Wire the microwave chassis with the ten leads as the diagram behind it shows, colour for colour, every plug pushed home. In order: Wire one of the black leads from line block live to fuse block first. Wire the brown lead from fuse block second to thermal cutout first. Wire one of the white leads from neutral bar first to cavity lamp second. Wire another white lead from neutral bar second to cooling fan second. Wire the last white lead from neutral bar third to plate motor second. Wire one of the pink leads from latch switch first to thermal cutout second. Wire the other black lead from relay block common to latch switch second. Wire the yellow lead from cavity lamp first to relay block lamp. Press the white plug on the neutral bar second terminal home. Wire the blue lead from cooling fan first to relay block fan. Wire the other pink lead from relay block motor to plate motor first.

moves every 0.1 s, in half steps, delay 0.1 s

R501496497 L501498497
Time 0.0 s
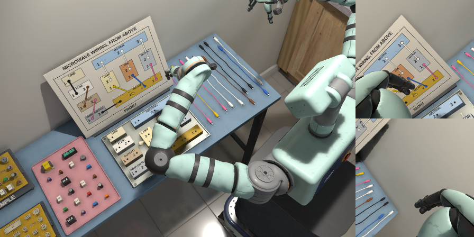C561 R559733488500600500429500570081t513490603i518589604m503590605e646715478 L482748423500600500571500430080t513510603i518411604m503410605e470725340

Lm500501500
Li498500500m500516499
Li496500500m500537488
Li496500500m501547468
Li497500500m502536463
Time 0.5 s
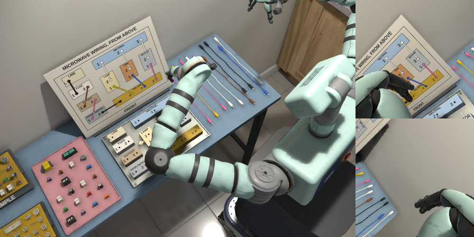C561 R559733488500600500429500570081t513490603i518589604m503590605e646715478 L482748423500600500571500430073t513510603i515411604m503438599e470725340

Lm501516473
Lm501504488
Lm500502494
Lm500500496
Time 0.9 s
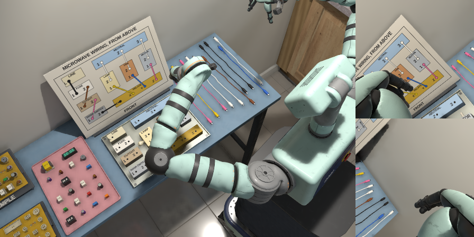C561 R559733488500600500429500570081t513490603i518589604m503590605e646715478 L482748423500600500571500430061t513510603i513411604m505463566e470725340

Rm500499500 Lm500500497
Ri498500500m500484499
Ri496500500m500463488
Ri496500500m501453468
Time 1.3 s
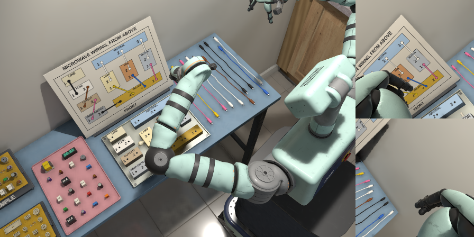C561 R559733488500600500429500570081t513490603i517589604m503580605e646715478 L482748423500600500571500430061t513511603i513411604m505463563e470725340

Ri497500500m502464463
Rm501484473
Rm501496488
Rm500498494
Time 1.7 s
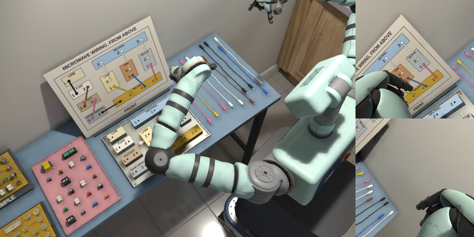C561 R559733488500600500429500570061t513490603i513589604m505537568e646715478 L482748423500600500571500430061t513511603i513411604m505463563e470725340

Rm500500496
Rm500500497 L511500499501508497500t500494501i500505501
L526506501501522493500t500489501i500511501
L536510503501532490500t500488501i500512501
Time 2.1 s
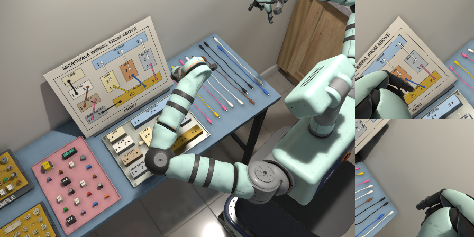C561 R559733488500600500429500570061t513489603i513589604m505537563e646715478 L484749423501600500567499426056t513507604i513414605m505463563e469725340

R501498497 L538510502501534490500t500487500i500513500
L538510502500534488500t500488500i500513500
L536512503500534488500t500488500i500513500
L536512503500534488500t500487500i500512500
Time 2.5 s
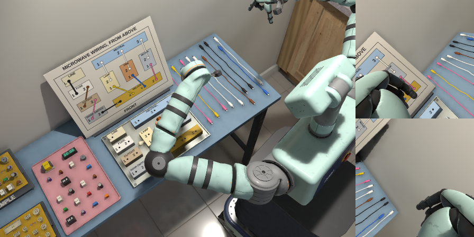C561 R559733488500600500429500570061t513489603i513589604m505537563e646715478 L492752424509600499546494411032t513492605i513431605m505463563e468731340

L536510503500532488500t500489500i500511500
L537510504501532490500t500492500i500505500
L539512503501534490500t500498500i500504500e503540521
L539512503500534488500t500497500
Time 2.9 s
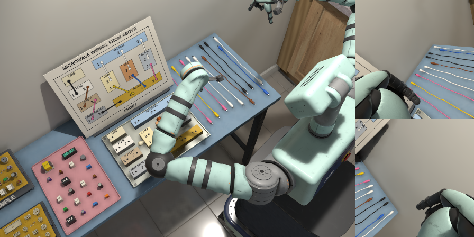C561 R559733488500600500429500570061t513489603i513589604m505537563e646715478 L501755425516599495521492403015t513480605i513442605m505463563e468737342

L536512503499532489500t500496499i500506499m500500499
L536510503499532489500t501484496i502516495m500500497
L539510503500534488500t500496499i500503499m500500499
L537512504500534488500t500503501i499495501m500500501
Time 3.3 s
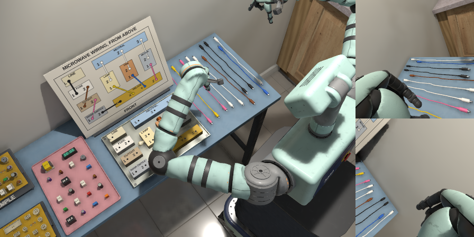C561 R559733488500600500429500570061t513489603i513589604m505537563e646715478 L509758426523597490495491401001t513472603i514453603m505463561e469744347

L536512503501532490500t499507502
L538512502501532490500
L537510504500532488500
L537510504500534488500
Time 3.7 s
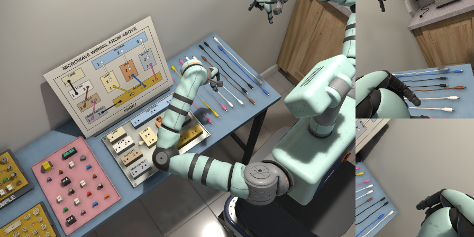C561 R559733488500600500429500570061t513489603i513589604m505537563e646715478 L518761427527595484469492405010t513477604i513445605m505463562e471751352

L539512503501534490500
L539512503501532490500
L539510503500532488500e522526536
L537510504499532489500e526526538
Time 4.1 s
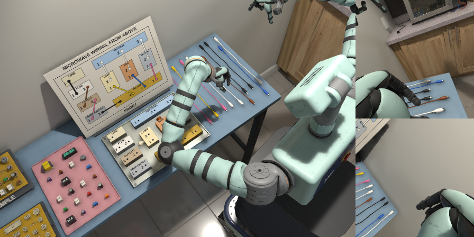C561 R559733488500600500429500570061t513489603i513589604m505537563e646715478 L526764429529593477445496416011t513477605i513445605m505463562e475756359

L537512504500532491500
L528508500501524493500
L512502498
L502498496502502499500
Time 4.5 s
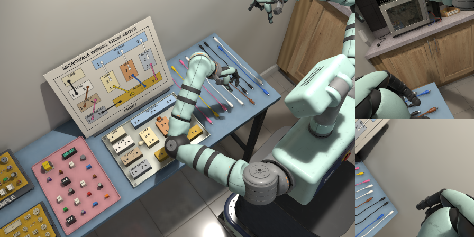C561 R560733488500600500429500570061t513489603i513589604m505537563e646715478 L533767430530590470429500429011t513477605i513445605m505463562e480760366

hold
hold
R500498496
R492502491497498502500
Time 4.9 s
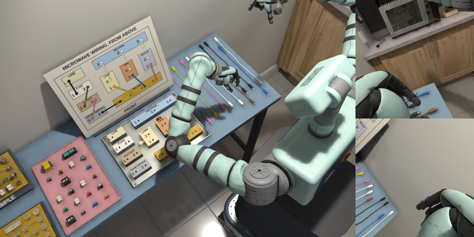C561 R559733488500600500429500570061t513489603i513589604m505537563e646715478 L533767429530591470429500429011t513477605i513445605m505463562e480760366

R482506480489496504500
R468512468482494508500e481502506
R456518454474492510500e482500505
R448520440464490513500e474504508
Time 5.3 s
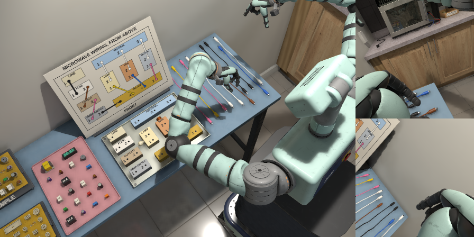C561 R554736483496599489426504567061t513489603i513589604m505537563e644716478 L533766430530591470429500429011t513477605i513445605m505463562e480760366

R440520426454490517500e469510511
R433516414444494518500e466514512
R430510401431498521500e460512511
R427500394421504519500e456516511
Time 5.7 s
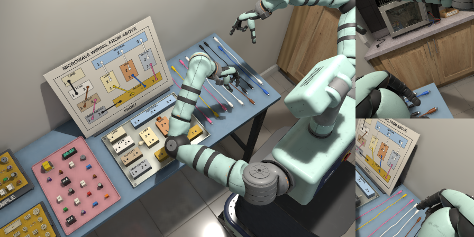C561 R540740465486587453421519559061t513489603i513589604m505537563e637717480 L533767429530591470429500429011t513477605i513445605m505463562e480760366

R425488395409510514500e450516510
R423476404398518510500e448520509
R418466420390528505500e446522505
R414464441385536496500e442524507
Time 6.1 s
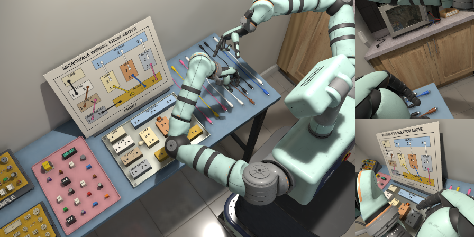C561 R522735442472534410424549542061t513489603i513589604m505537563e627720482 L533766429530591470429500429011t513477605i513445605m505463562e480760366

R409472469379544486500e440530504
R407478502375554479500e445528501
R414468539371560474500e454532501
R430454572366562475500e468528500
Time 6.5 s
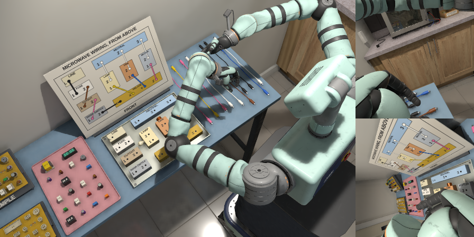C561 R500727439440460430441581504061t513489603i513589604m505537563e614724483 L533767429530591470429500429011t513477605i513445605m505463562e480760366

R446460595363560477500e475528500
R461484602363560474500e479526500
R475522599366556470500
R488548585372554469500
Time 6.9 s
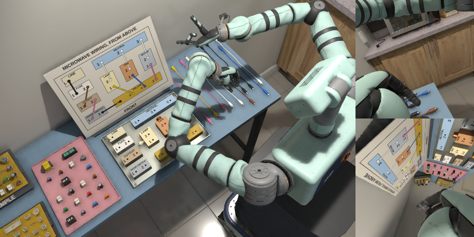C561 R488721463417447519446566447061t513489603i513589604m505537563e609729483 L533767429530591470429500429011t513477605i513445605m505463562e480760366

R500568564380550467500
R512580541388546465500e480524497
R521584520397544464500e480526497
R528578500410540466500e485518497
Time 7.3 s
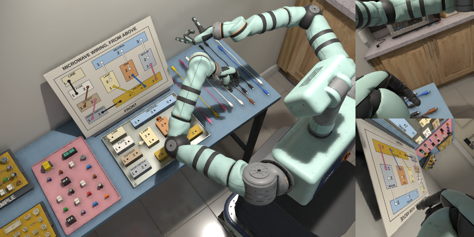C561 R489740478429512570433522429061t513489603i513589604m505537563e605735483 L533767429530591470429500429011t513477605i513445605m505463562e480760366

R532570487423534465500e486512496
R532560480434528468500e486512496
R530550476445524471500e486512496
R527542475456520472500e486510496
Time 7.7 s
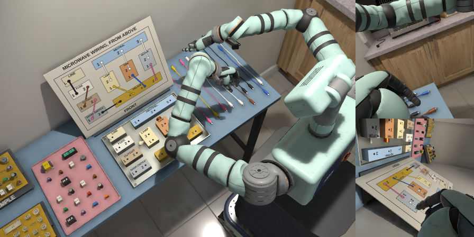C561 R497757475456565562419502441061t513489603i513589604m505537563e603738482 L533767429530591470429500429011t513477605i513445605m505463562e480760366

R524530477470514476500e489508497
R520522482480510481500e492506498
R512512489487506489500e495504498
R505504493
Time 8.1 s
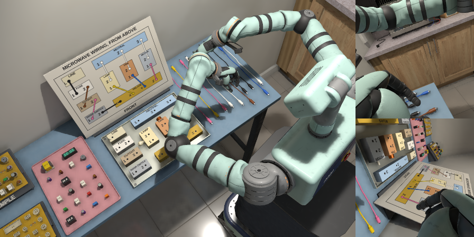C561 R502765471474583549414503449061t513489603i513589604m505537563e601740482 L533767429530591470429500429011t513477605i513445605m505463562e480760366

hold
hold
R502496499
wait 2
R502494496
R502492496
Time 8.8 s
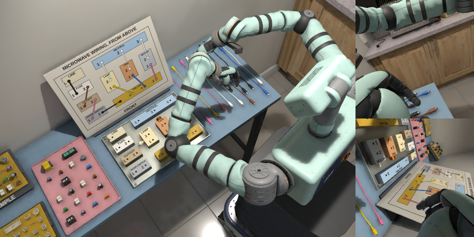C561 R502765470475584548414503449061t513489603i513589604m505537563e601740482 L533767429530591470429500429011t513477605i513445605m505463562e480760366

hold
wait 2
R501498497t500506501i500495501
Rt500511501i500489501
Rt500512501i500488501
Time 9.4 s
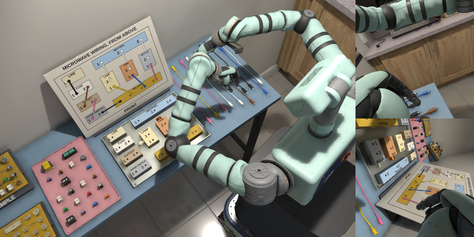C561 R502765470475584548414503449059t513491604i513587604m505537563e601739482 L533767429530591470429500429011t513477605i513445605m505463562e480760366

Rt500513500i500487500
Rt500512500i500487500
Rt500512500i500488500
Rt500513500i500488500
